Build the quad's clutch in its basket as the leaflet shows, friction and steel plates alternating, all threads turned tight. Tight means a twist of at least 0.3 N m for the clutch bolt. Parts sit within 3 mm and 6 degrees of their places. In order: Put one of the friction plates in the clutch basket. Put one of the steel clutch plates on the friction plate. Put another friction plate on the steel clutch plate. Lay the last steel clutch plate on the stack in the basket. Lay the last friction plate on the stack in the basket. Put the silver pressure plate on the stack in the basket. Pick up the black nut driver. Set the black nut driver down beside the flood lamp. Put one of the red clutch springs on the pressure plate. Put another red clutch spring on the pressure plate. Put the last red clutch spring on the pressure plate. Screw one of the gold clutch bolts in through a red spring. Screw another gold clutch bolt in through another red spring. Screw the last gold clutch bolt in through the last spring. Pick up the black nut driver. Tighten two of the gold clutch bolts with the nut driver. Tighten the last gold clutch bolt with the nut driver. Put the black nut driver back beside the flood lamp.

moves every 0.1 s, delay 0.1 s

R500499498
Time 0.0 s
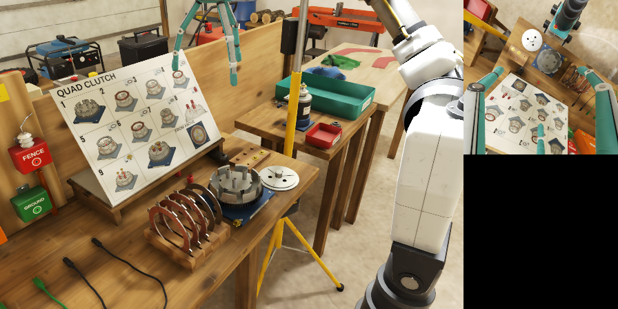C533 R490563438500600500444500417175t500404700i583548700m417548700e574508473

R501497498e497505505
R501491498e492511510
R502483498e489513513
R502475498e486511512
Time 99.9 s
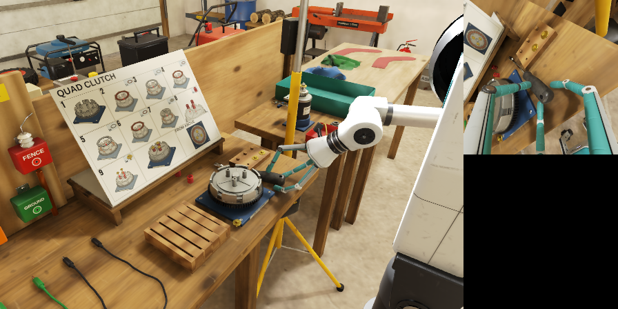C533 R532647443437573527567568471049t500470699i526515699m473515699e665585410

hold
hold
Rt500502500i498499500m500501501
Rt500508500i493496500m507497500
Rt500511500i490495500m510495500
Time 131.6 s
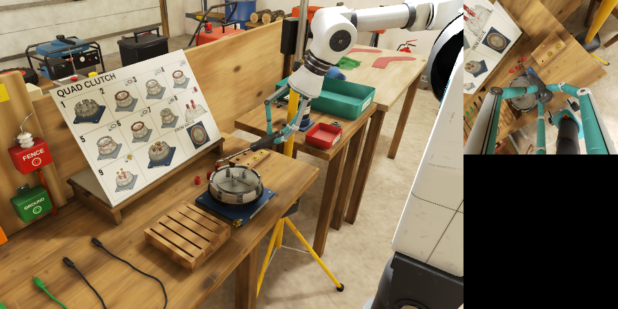C533 R530612444460591506587540472022t500486697i515511698m484511699e643533454

R527526504503493516500e557514451
R526530501504496516500e551511452
R525531498505499516500e543509454
R522534495506502515500e536507460
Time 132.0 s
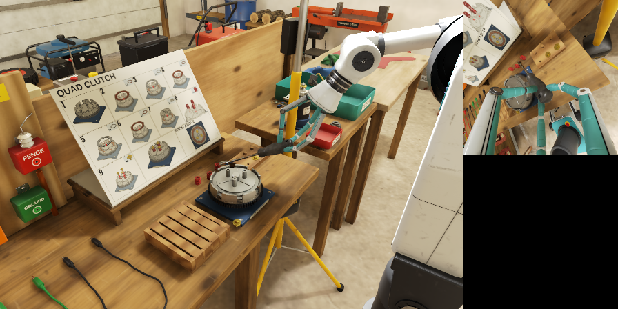C533 R538622446443582506580557480022t500486697i515510698m484511699e664538437

R519536492507504514500
R515535490507506512500
R511533488506506511500e512511482
R507528489505505508500e509514486
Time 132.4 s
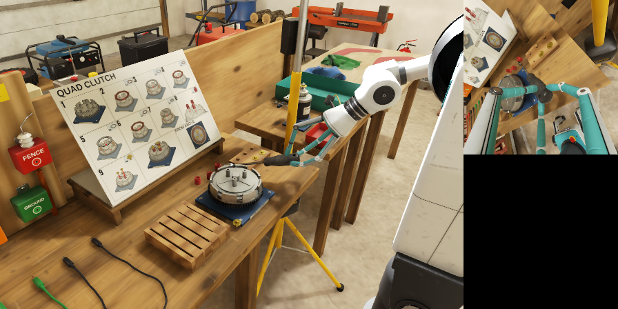C533 R543633445433573515570569480022t500486697i515510698m484511699e672542428

R504522490504504506500e506515488
R502519493e504514492
R501517495501501502500
R501518497
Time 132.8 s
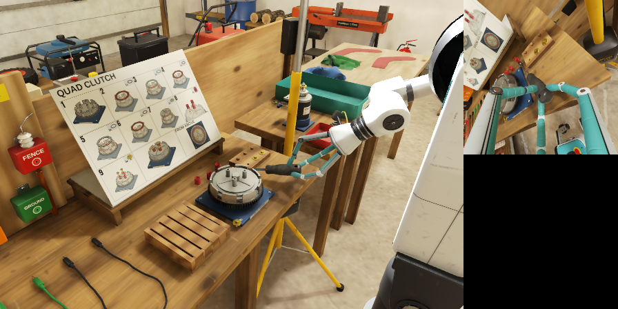C533 R544639443430568519566573480022t500486697i515510698m484511699e673546425

R501518498500500501500
R500515498e495503506
R500512498e493499509
R499507499t500524490i462476480m538476480
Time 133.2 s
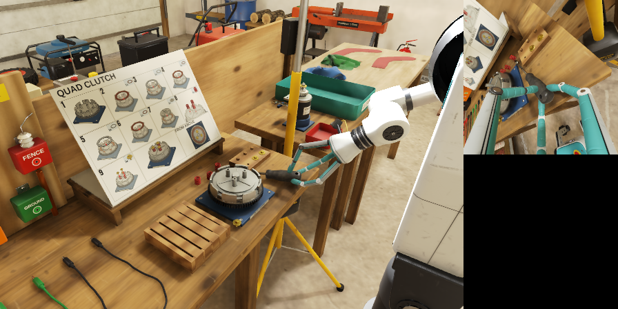C533 R544645443428567520564574481022t500488696i515512699m484512699e673550425

R499504499
hold
hold
hold
Rt500520492i466478482m534478482
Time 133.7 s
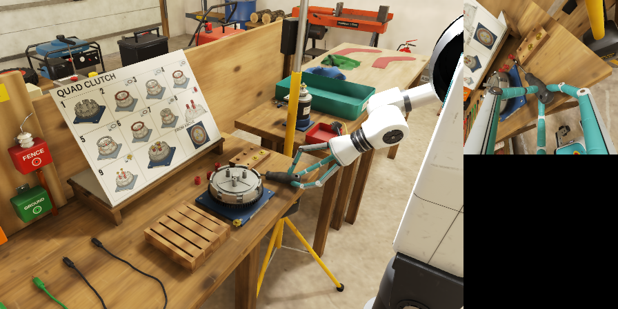C533 R544646443428567519564574481021t500487695i515511699m484512699e672550426

Rt500505498i484488492m517488492
Rt500487503i505500499m496500499
Rt500481504i513506501m488505500
Rt500481504i514508501m487508501
Rt500491501i510506501
